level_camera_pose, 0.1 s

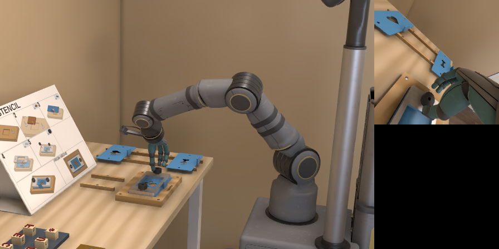R -69 639 1739, -1 100 -1, 46 1 89, 37, tips 13 14 104, 20 64 106, 5 64 106. Base. Camera 1549, 1 28 96, 100 -4 0
R483660685499600499546501589037t500500500i500500500m500500500 B500500500

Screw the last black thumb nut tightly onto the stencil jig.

R483660684500600499490501600037i500501500m501500500
